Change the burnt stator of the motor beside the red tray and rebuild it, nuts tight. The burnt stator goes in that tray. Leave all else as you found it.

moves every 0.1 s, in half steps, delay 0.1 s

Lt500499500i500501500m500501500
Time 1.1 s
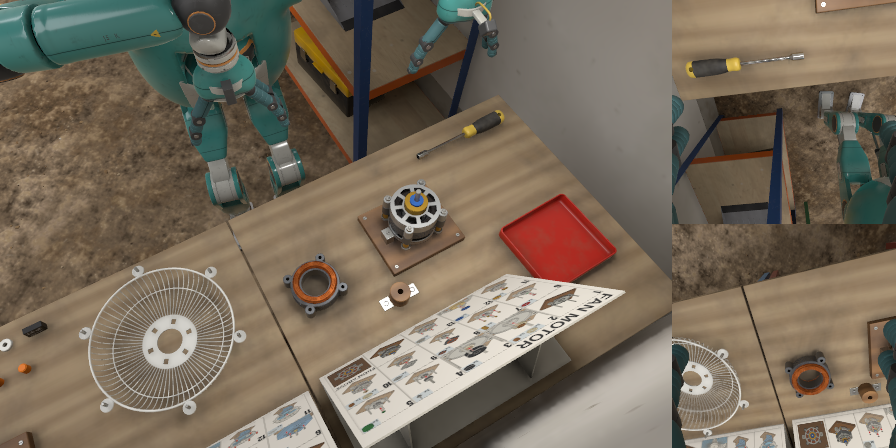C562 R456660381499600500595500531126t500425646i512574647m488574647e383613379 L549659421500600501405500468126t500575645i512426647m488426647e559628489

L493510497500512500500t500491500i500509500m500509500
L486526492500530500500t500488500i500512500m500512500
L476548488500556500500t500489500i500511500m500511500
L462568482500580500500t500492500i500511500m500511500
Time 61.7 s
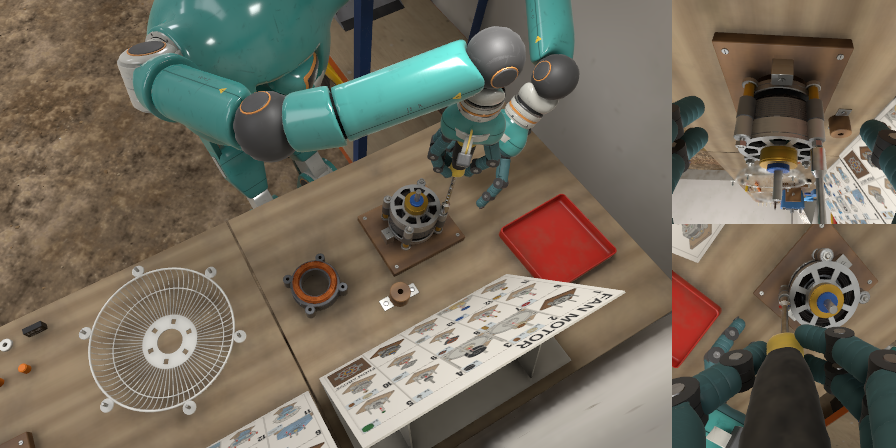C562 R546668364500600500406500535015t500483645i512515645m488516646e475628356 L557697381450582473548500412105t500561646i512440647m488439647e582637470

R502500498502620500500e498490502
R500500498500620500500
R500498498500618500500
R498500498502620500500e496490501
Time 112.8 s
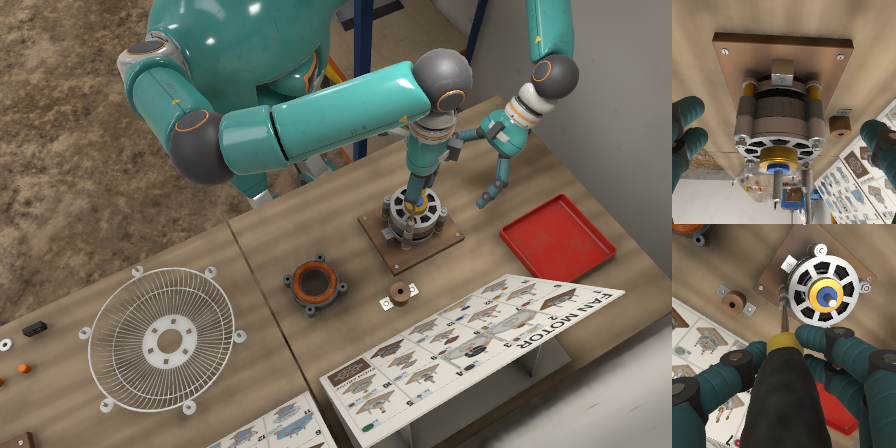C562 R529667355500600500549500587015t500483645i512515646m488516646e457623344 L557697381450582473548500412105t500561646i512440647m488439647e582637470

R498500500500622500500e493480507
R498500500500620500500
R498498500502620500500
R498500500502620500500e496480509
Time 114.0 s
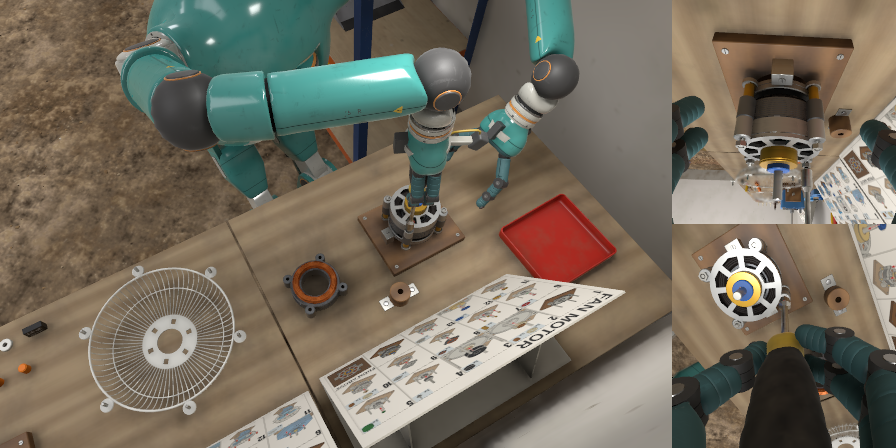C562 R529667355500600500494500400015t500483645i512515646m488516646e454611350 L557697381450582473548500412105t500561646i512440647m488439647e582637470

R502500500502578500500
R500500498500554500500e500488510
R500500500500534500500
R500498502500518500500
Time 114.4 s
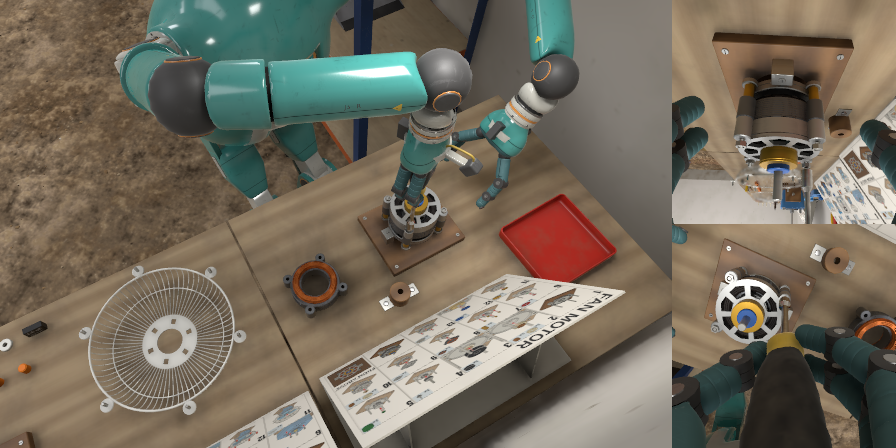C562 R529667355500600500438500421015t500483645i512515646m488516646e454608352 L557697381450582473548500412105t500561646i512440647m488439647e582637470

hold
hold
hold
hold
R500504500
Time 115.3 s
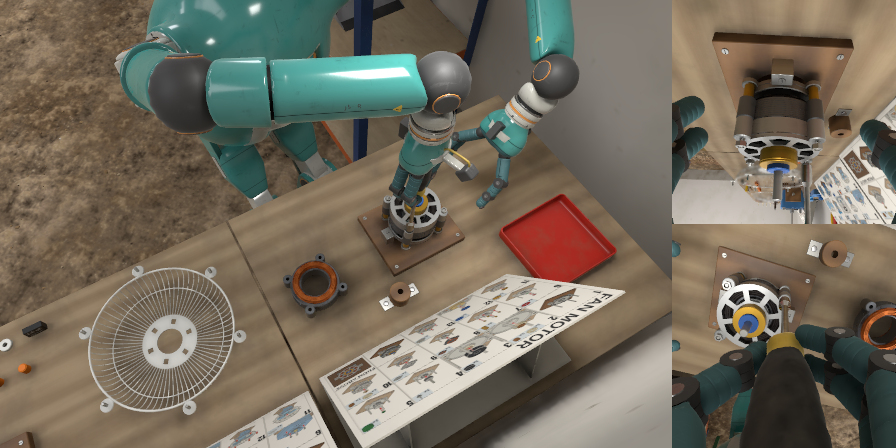C562 R529669355500600500432500426015t500483645i512515646m488516646e454608352 L557697381450582473548500412105t500561646i512440647m488439647e582637470

R500502500
hold
hold
hold
R500498500500452500500
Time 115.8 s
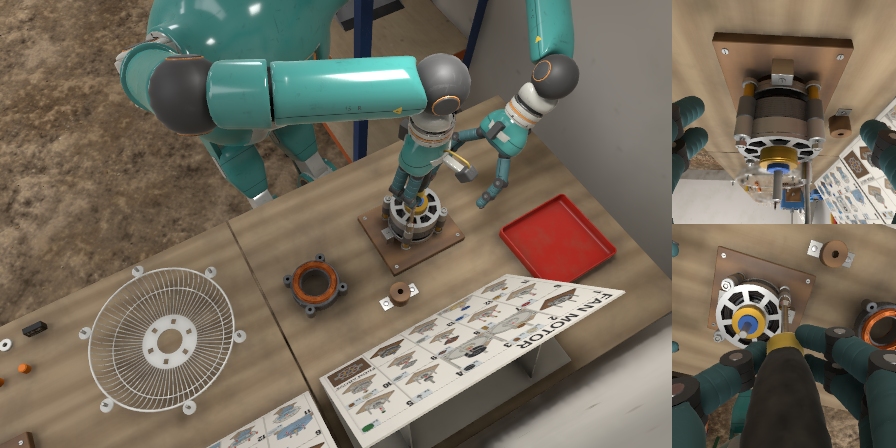C562 R529670355500600500432500426015t500483645i512515646m488516646e454609352 L557697381450582473548500412105t500561646i512440647m488439647e582637470

R498498498500402500500e500516486
R498500498500384500500
R500500500500382500500e502518487
R500500498498382500500
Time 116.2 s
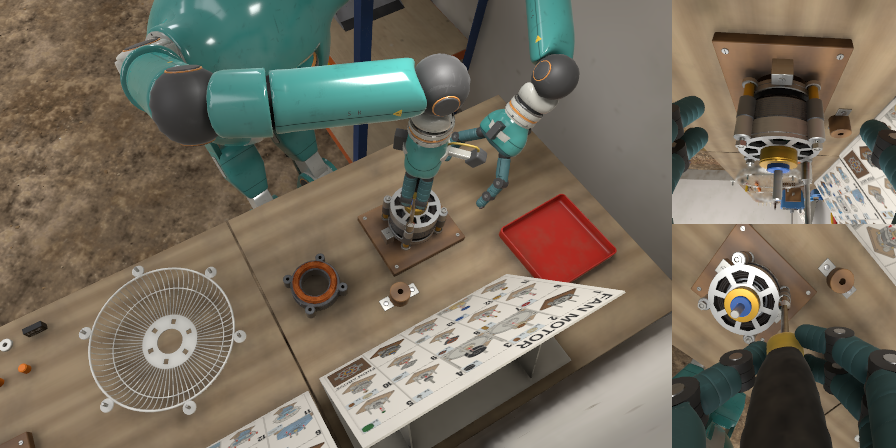C562 R529669355500600500483500401015t500483645i512515646m488516646e454612349 L557697381450582473548500412105t500561646i512440647m488439647e582637470

R500498500498382500500
R500498498500380500500e500518488
R500500498500382500500
R500500498500382500500
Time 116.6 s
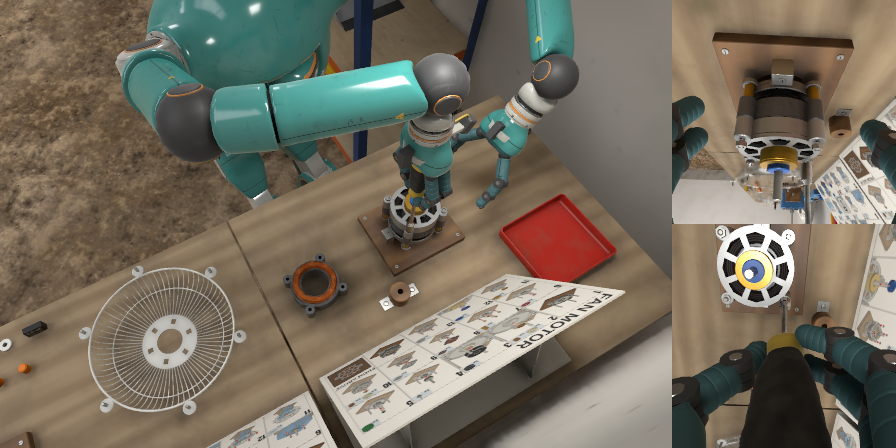C562 R529669355500600500565500424015t500483645i512515646m488516646e455616347 L557697381450582473548500412105t500561646i512440647m488439647e582637470

R502500500500382500500e503520491
R502500500500382500500
R502500500498382500500e501516494
R502500500500380500500
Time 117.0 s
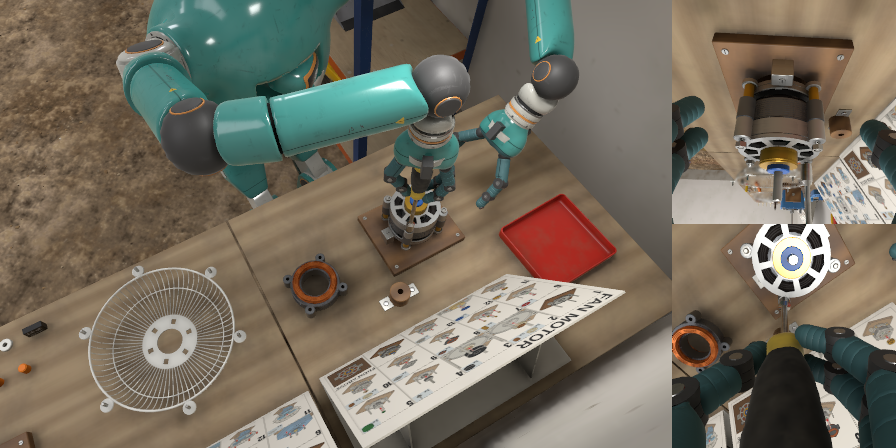C562 R529669355500600500600500502015t500483645i512515646m488516646e456620345 L557697381450582473548500412105t500561646i512440647m488439647e582637470

R500500502500380500500e505514495
R500500502500382500500
R502498502500382500500
R502500502500382500500e506514497
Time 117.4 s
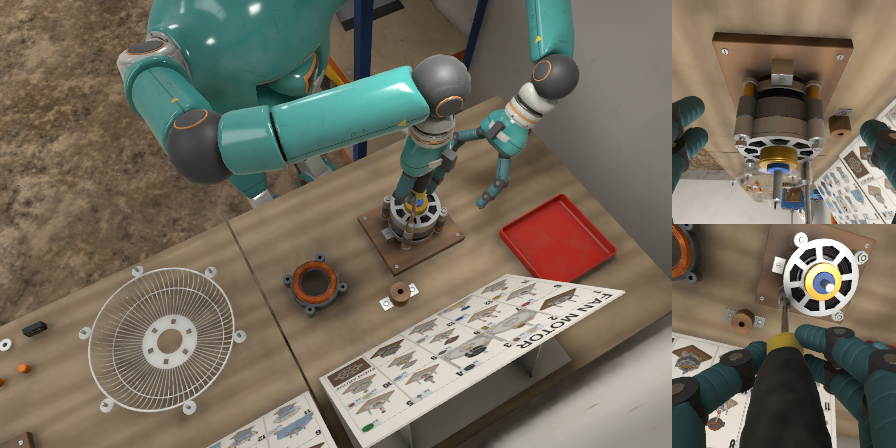C562 R529669355500600500561500579015t500483645i512515646m488516646e456624343 L557697381450582473548500412105t500561646i512440647m488439647e582637470

R500500502500382500500
R498500502500382500500e499510496
R500500502500380500500
R500498502500382500500
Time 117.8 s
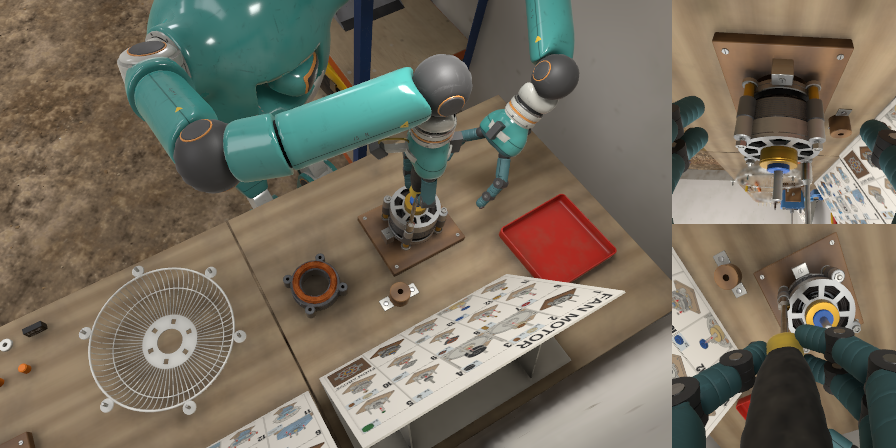C562 R529669355500600500478500598015t500483645i512515646m488516646e458627342 L557697381450582473548500412105t500561646i512440647m488439647e582637470

R500500502500382500500e502510498
R500500500500382500500
R498498502500388500500
R498492502500430500500
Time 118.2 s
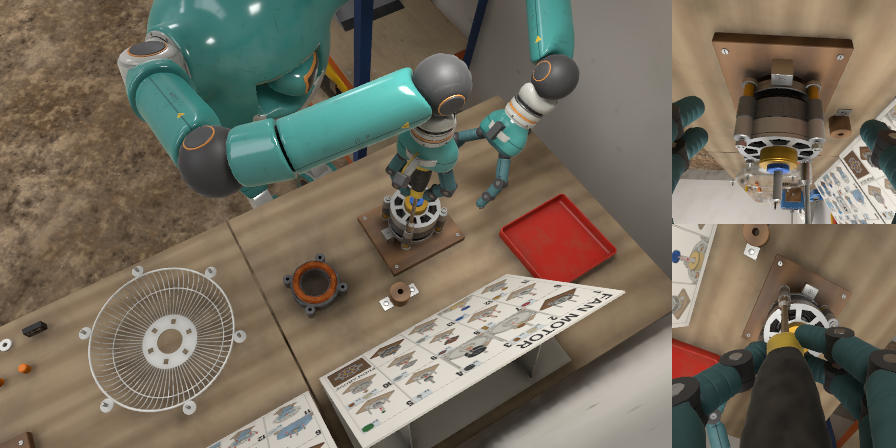C562 R530669355500600500411500545015t500483645i512515646m488516646e458629342 L557697381450582473548500412105t500561646i512440647m488439647e582637470

R500484500500484500500
R500486500500546500500
R500494500500594500500e497484505
R500500498500616500500
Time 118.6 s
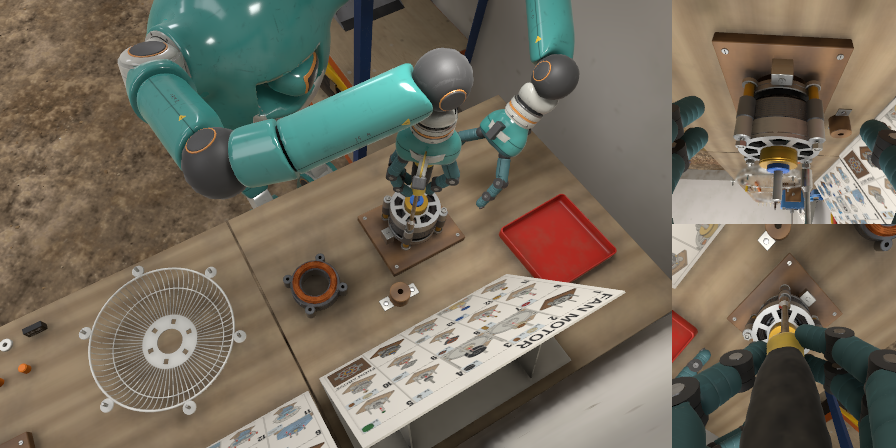C562 R530667356500600500405500530015t500483645i512515646m488516646e459630342 L557697381450582473548500412105t500561646i512440647m488439647e582636470

R500498498502620500500e494484503
R500500498502620500500
R500498498500622500500e495482505
R500500498500620502500
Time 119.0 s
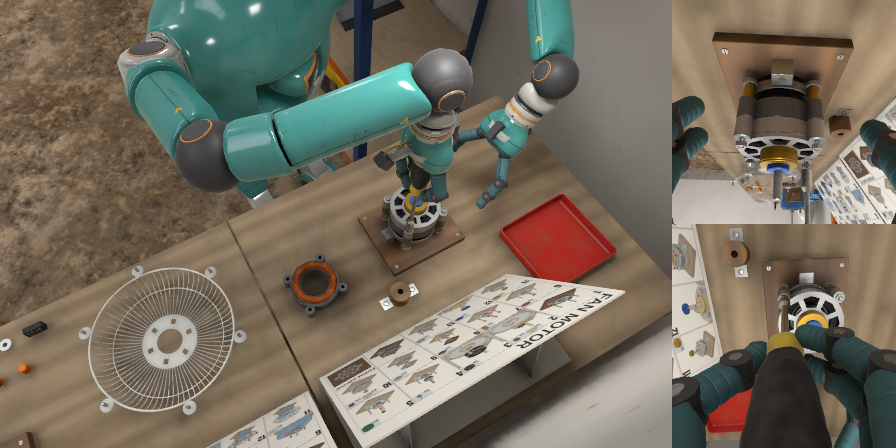C562 R530667355500600500462500592015t500483645i512515646m488516646e458627343 L557697381450582473548500412105t500561646i512440647m488439647e582637470

R500498498502620500500
R500500500502620500500e491484504
R498498498500620500500
R498498500500620500500
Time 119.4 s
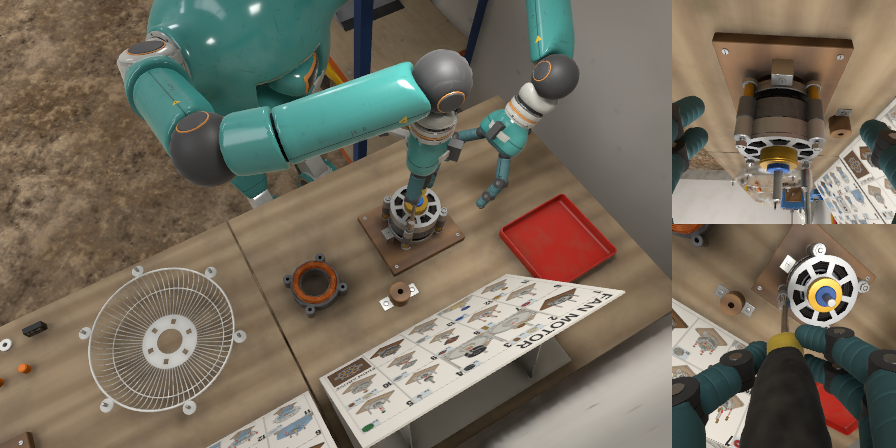C562 R529667355500600500558500581015t500483645i512515646m488516646e456622344 L557697381450582473548500412105t500561646i512440647m488439647e582637470

R498500500500620500500e495482507
R498500500502620500500
R498498502502620500500e495482507
R498500502502620500500
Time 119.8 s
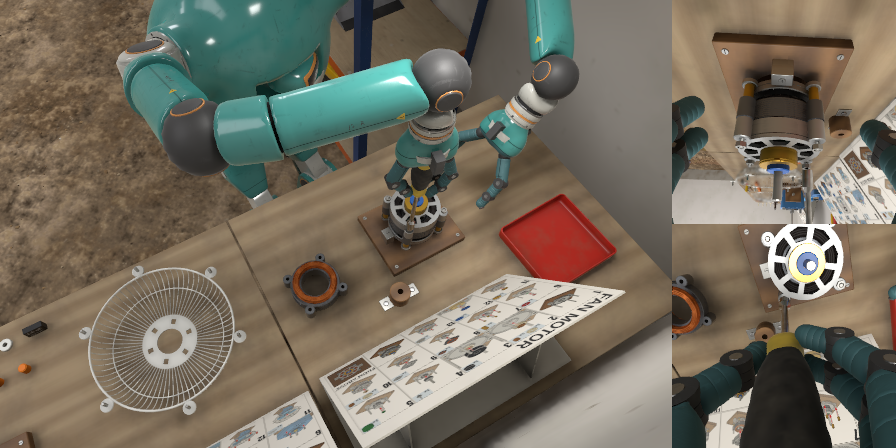C562 R529667355500600500599500516015t500483645i512515646m488516646e455620345 L557697381450582473548500412105t500561646i512440647m488439647e582637470

R500498500500620500500e496478511
R500500500500620500500
R500498502500620500500e496478513
R498500502502622500500
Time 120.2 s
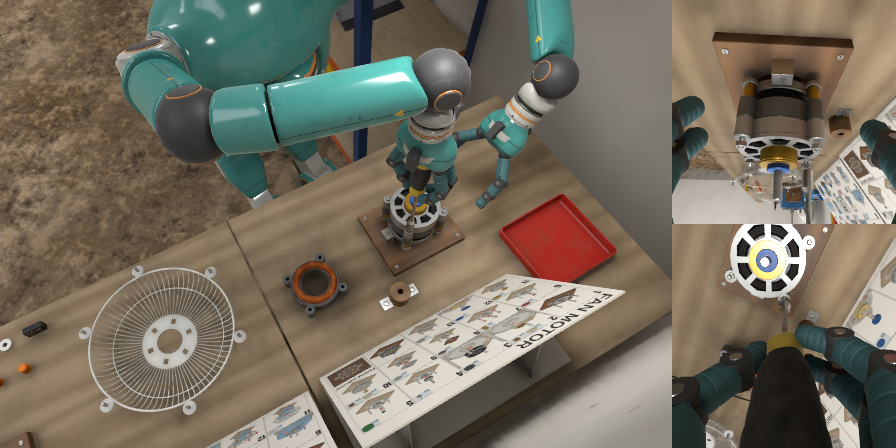C562 R529667355500600500567500425015t500483645i512515646m488516646e455615348 L557697381450582473548500412105t500561646i512440647m488439647e582637470

R500498502502622500500e497478515
R500500500502620500500
R502498502500616500500
R500498502500600500500e501478516
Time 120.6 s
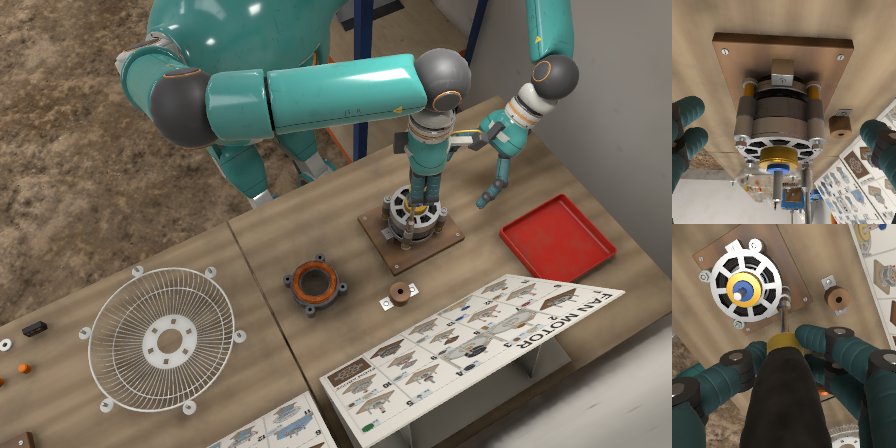C562 R529667355500600500494500400015t500483645i512515646m488516646e454611350 L557697381450582473548500412105t500561646i512440647m488439647e582637470

R500500502500578500500
R500500500500554500500
R500500500500534500500
R500498500500516500500
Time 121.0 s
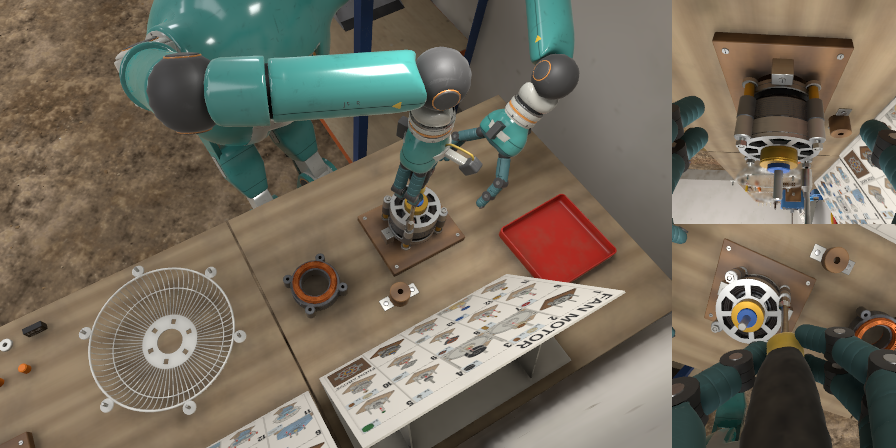C562 R529667355500600500436500423015t500483645i512515646m488516646e454608352 L557697381450582473548500412105t500561646i512440647m488439647e582637470

R500498500500506500500
hold
hold
hold
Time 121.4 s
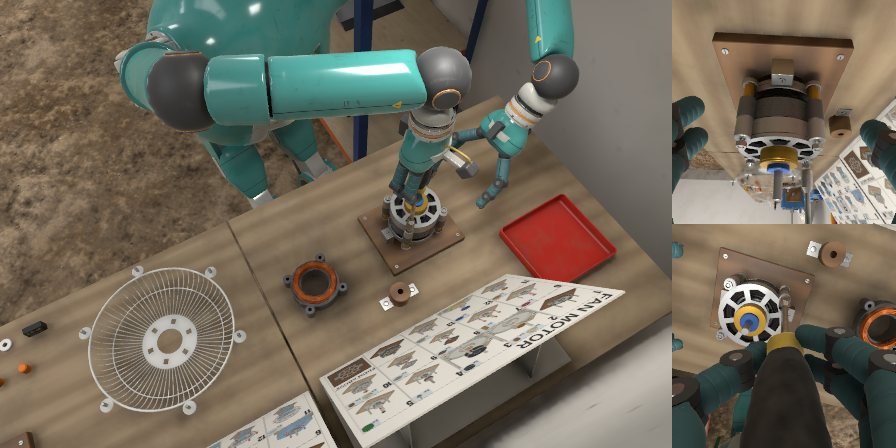C562 R529667355500600500432500427015t500483645i512515646m488516646e454608352 L557697381450582473548500412105t500561646i512440647m488439647e582637470

R500504500
R500506500
R500508500
R500508500
hold
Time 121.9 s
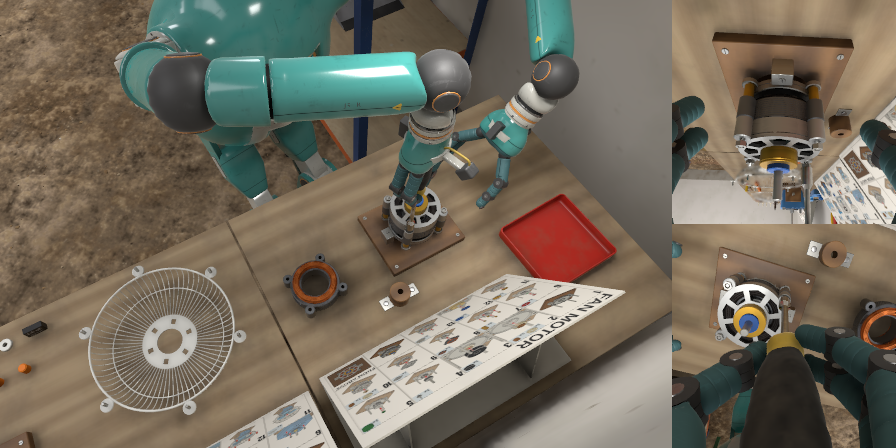C562 R529668355500600500432500426015t500483645i512515646m488516646e454608352 L557697381450582473548500412105t500561646i512440647m488439647e582637470

R500502500
hold
hold
hold
R500498500500452500500
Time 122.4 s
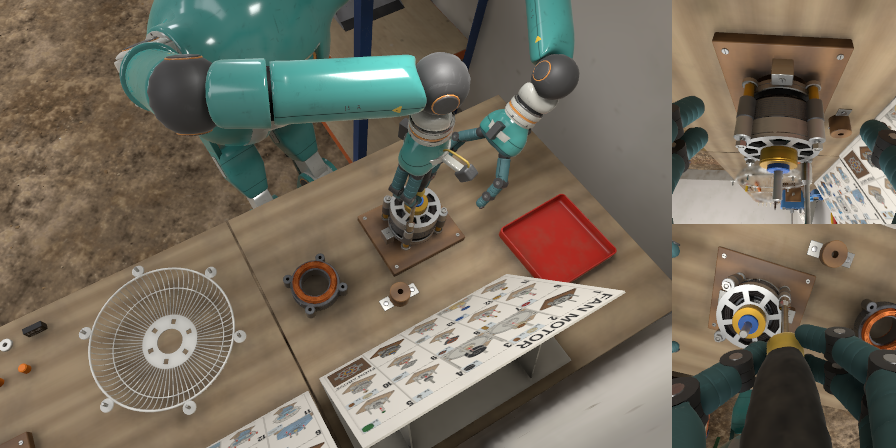C562 R529669355500600500432500426015t500483645i512515646m488516646e454608352 L557697381450582473548500412105t500561646i512440647m488439647e582637470

R498498498500404500500e500514488
R498500498500388500500
R500500500500386500500
R500500500498384500500e502518487
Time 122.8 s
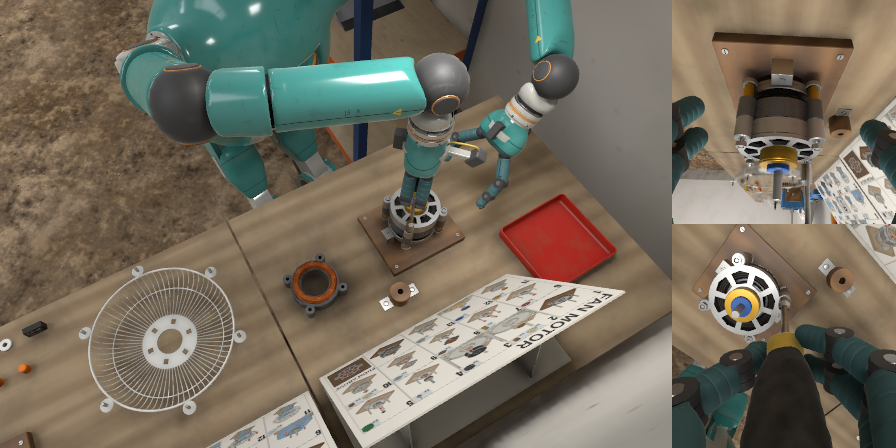C562 R529669355500600500492500400015t500483645i512515646m488516646e454613349 L557697381450582473548500412105t500561646i512440647m488439647e582637470

R500500498500384500500
R500500498500386500500
R500500498500386500500e503516491
R500500500500384500500
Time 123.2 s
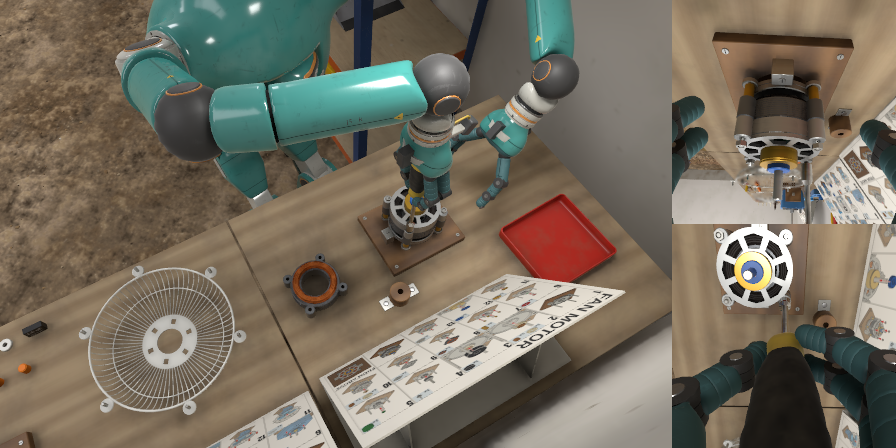C562 R529669355500600500562500422015t500483645i512515646m488516646e455616346 L557697381450582473548500412105t500561646i512440647m488439647e582636470

R502498500500386500500
R502498500500386500500e503516493
R502500500500384500500
R500500500500384500500
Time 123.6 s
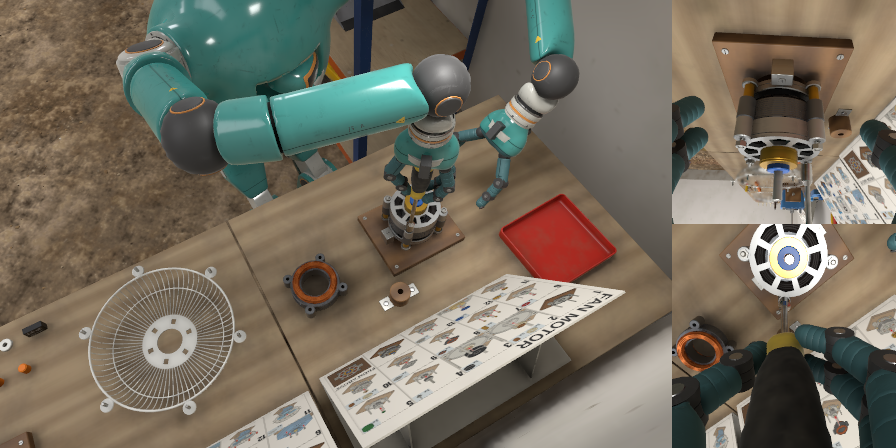C562 R529669355500600500600500495015t500483645i512515646m488516646e455620345 L557697381450582473548500412105t500561646i512440647m488439647e582637470

R500500502500384500500e503512495
R502500502500384498500
R502500502500384500500
R500500502500384500500e505516495
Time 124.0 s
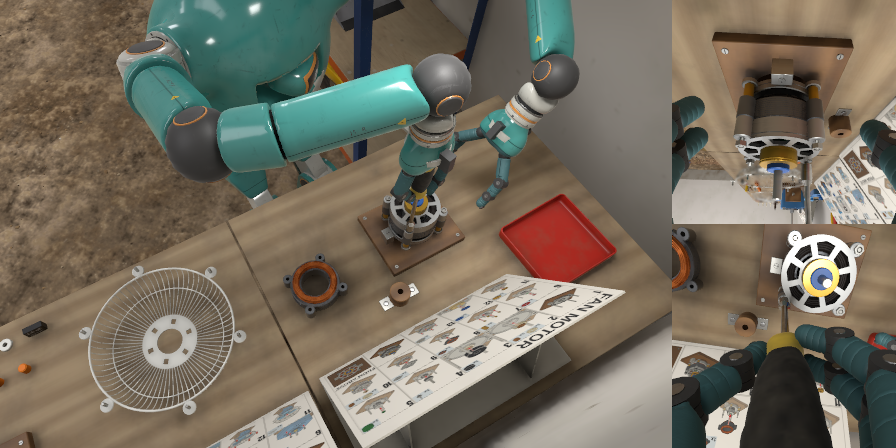C562 R529669355500600500569500573015t500483645i512515646m488516646e456623344 L557697381450582473548500412105t500561646i512440647m488439647e582637470

R500500502500386500500
R500498502500386500500
R500500502500384500500e504512497
R500500502500384500500
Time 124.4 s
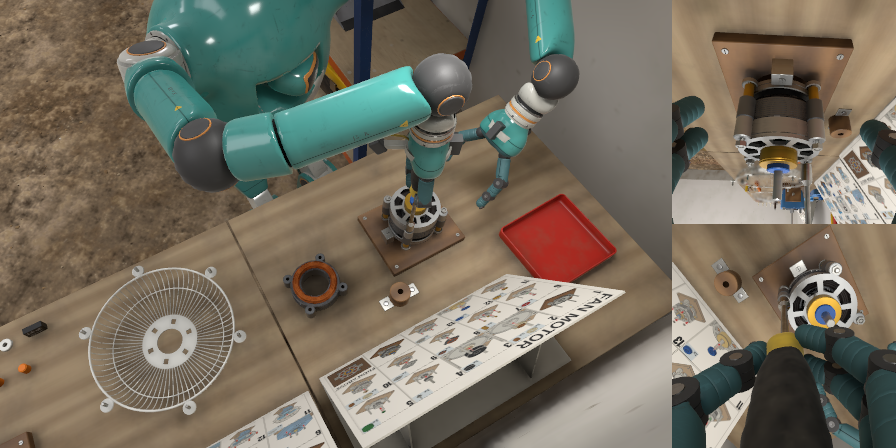C562 R529669355500600500490500599015t500483645i512515646m488516646e458627342 L557697381450582473548500412105t500561646i512440647m488439647e582636470

R498498502500394500500
R500500500500434500500
R500500500500476500500
R500498500500496500500
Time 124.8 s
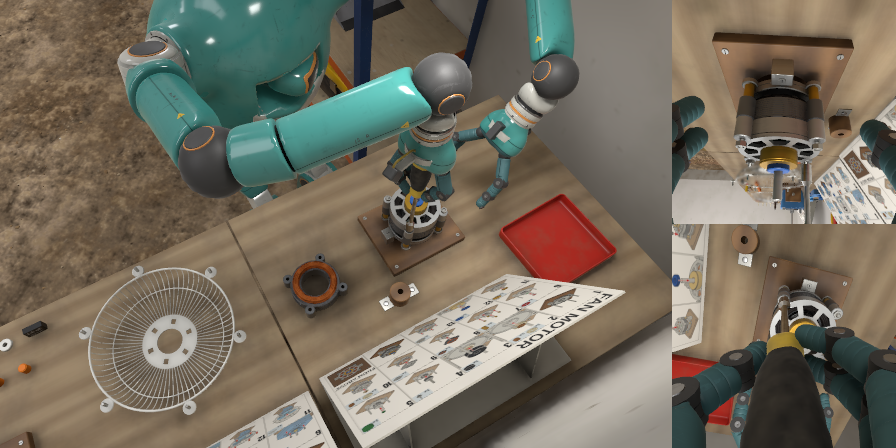C562 R530669355500600500426500567015t500483645i512515646m488516646e458629342 L557697381450582473548500412105t500561646i512440647m488439647e582637470

hold
hold
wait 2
R500496500
R500494500
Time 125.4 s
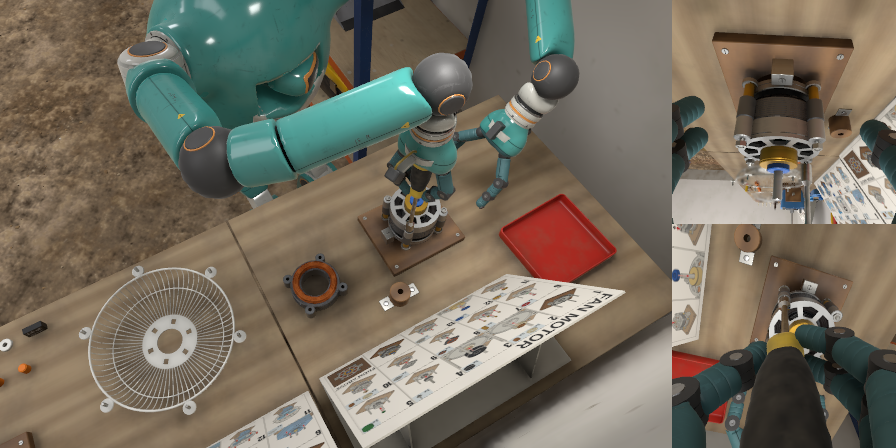C562 R530669355500600500426500567015t500483645i512515646m488516646e458629342 L557697381450582473548500412105t500561646i512440647m488439647e582637470

R500492502
R500492502
R500488500
R500486500500508500500e497488505
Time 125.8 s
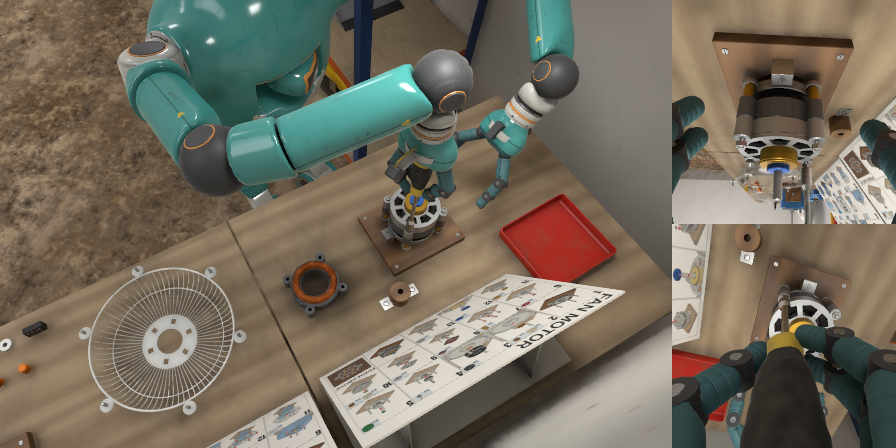C562 R530668355500600500426500567015t500483645i512515646m488516646e459629342 L557697381450582473548500412105t500561646i512440647m488439647e582637470

R497490505500548500500e497484505
R495498507500590500500e494484503
R494500509500610500500
R494498509500616500500
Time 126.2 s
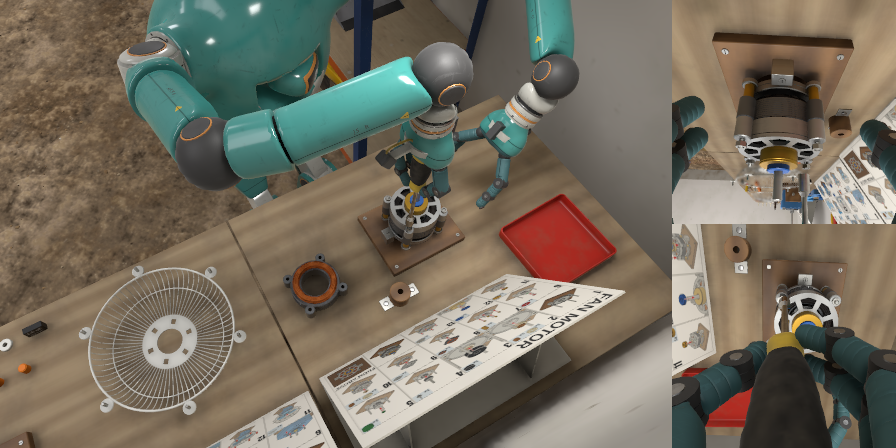C562 R529666356500600500453500588015t500483645i512515646m488516646e458626343 L557697381450582473548500412105t500561646i512440647m488439647e582637470

R494498511502618500500e491480504
R492498512502616500500e487476504
R490498514502616500500e489478504
R489498518500616500500e489480504
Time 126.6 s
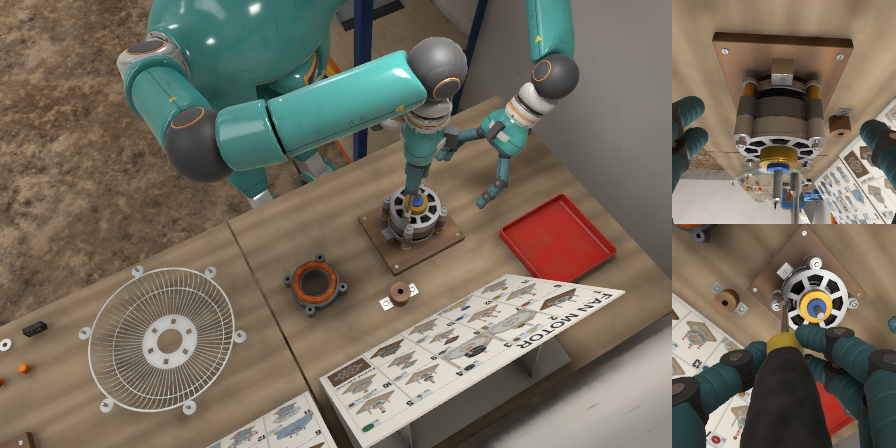C562 R528666358500600500536500593015t500483645i512515646m488516646e456622344 L557697381450582473548500412105t500561646i512440647m488439647e582637470

R487498521500616500500e487476506
R488498523502616500500e487476506
R486498523502616500500e489476508
R486498525502616500500e488472510
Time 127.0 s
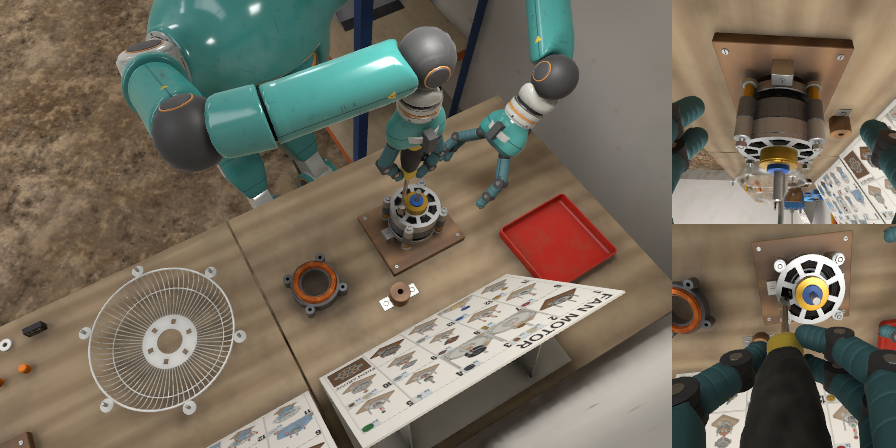C562 R525666363500600500595500532015t500483645i512515646m488516646e453617345 L557697381450582473548500412105t500561646i512440647m488439647e582637470

R488500523502616500500e488472512
R489498520500618500500e488472514
R491498516502618502500e491472516
R492498514502616500500e491472516
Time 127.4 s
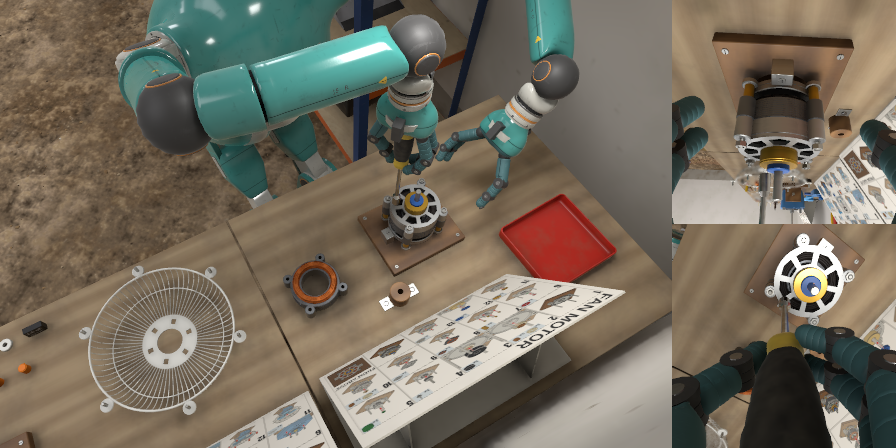C562 R522665368500600500586500449015t500483645i512515646m488516646e450611348 L557697381450582473548500412105t500561646i512440647m488439647e582637470

R492498514500616500500e491472518
R492500514500616500500e491472520
R494498513502616500500e492468524
R496498513502612500500e494474521
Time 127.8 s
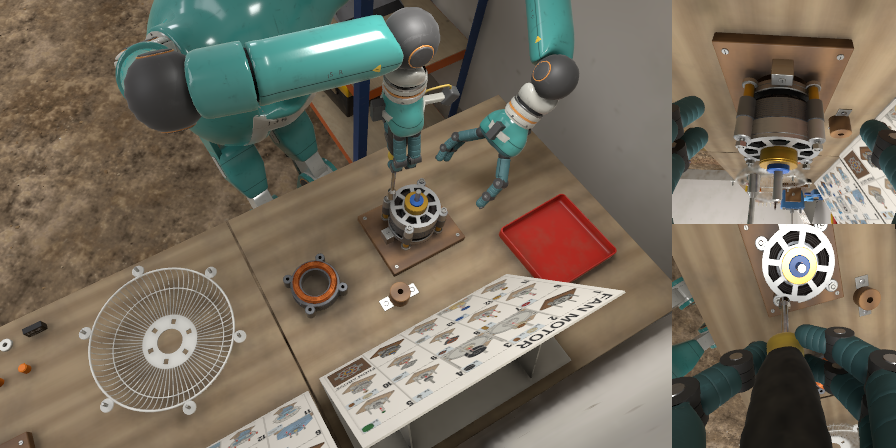C562 R521665371500600500516500401015t500483645i512515646m488516646e448605351 L557697381450582473548500412105t500561646i512440647m488439647e582637470

R497498509500596500500e499494504
R498500502500576500500e504514489
R500500498500552500500
R500500498500534500500
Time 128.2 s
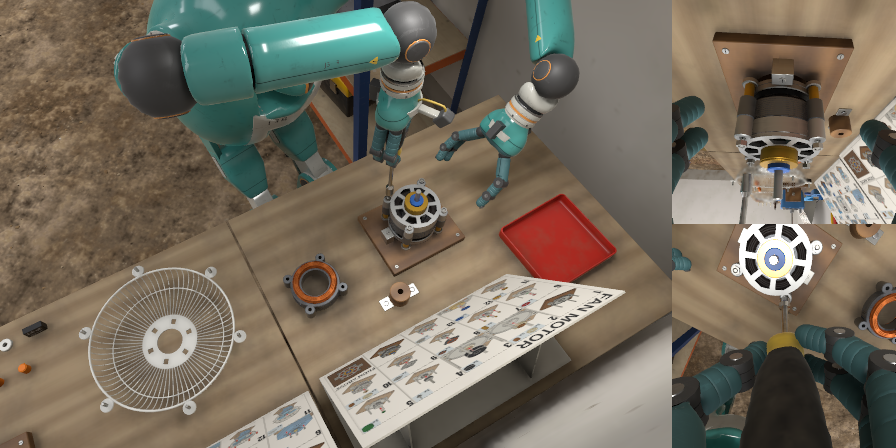C562 R520665372500600500447500415015t500483645i512515646m488516646e448603353 L557697381450582473548500412105t500561646i512440647m488439647e582637470

R500498502500516500500
hold
R500500500500500500500
hold
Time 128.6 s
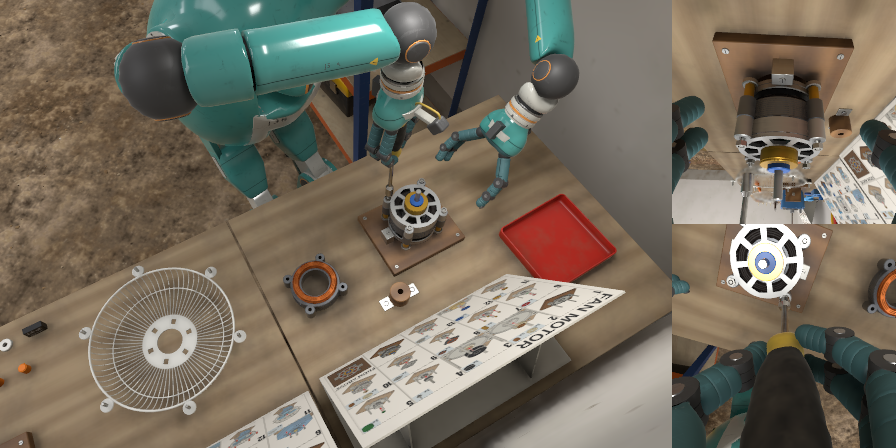C562 R520665372500600500435500424015t500483645i512515646m488516646e448603353 L557697381450582473548500412105t500561646i512440647m488439647e582637470

hold
hold
R500508500500496500500
R498518500500494500500
R498518500
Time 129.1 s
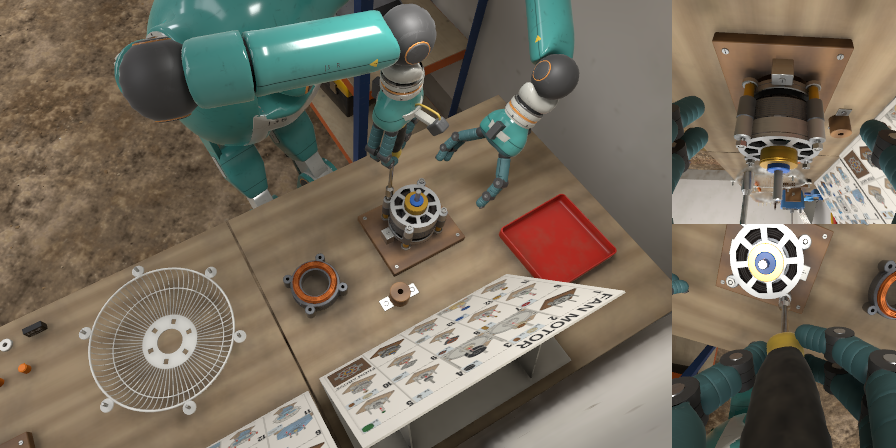C562 R520666372500600500436500423015t500483645i512515646m488516646e448603353 L557697381450582473548500412105t500561646i512440647m488439647e582637470

R500510500
R500506500
R500506500
R500506500
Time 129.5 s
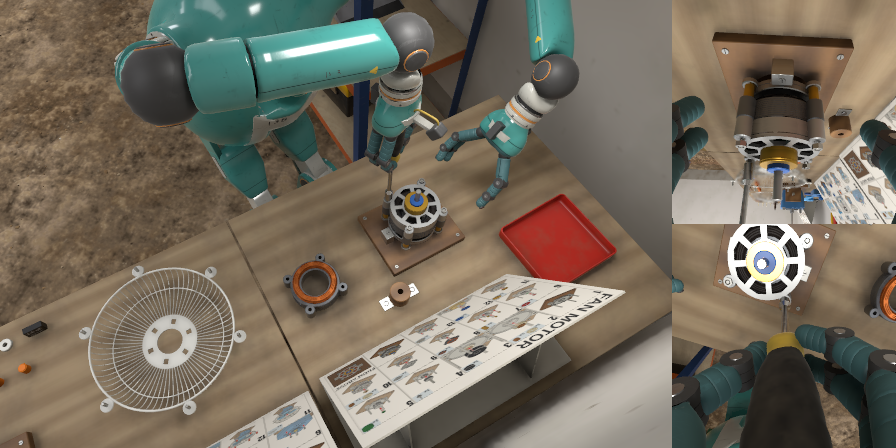C562 R520669372500600500437500423015t500483645i512515646m488516646e448604352 L557697381450582473548500412105t500561646i512440647m488439647e582637470

R500504500
hold
hold
hold
R500500500500452500500
